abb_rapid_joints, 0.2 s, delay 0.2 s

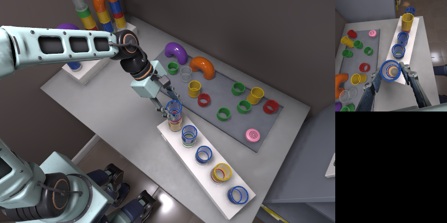R joints -43 15 -43 117 -25 49 93, 459 -100 219, 11 -47 -88, -97 -23 1, 54. Torso joints 390. Base. Camera 223 -290 827, 32 29 -90, 60 -80 -5
MoveAbsJ [-42.6,14.6,-43.0,116.7,-24.6,49.1,93.2], vmax, fine, tool0;
g_MoveTo 53.9;
Set_torso [390.1];
Set_base [0.0,0.0,0.0];

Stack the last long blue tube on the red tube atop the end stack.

MoveAbsJ [-42.4,15.1,-42.9,117.1,-24.5,48.1,93.4], vmax, fine, tool0;
g_MoveTo 46.2;
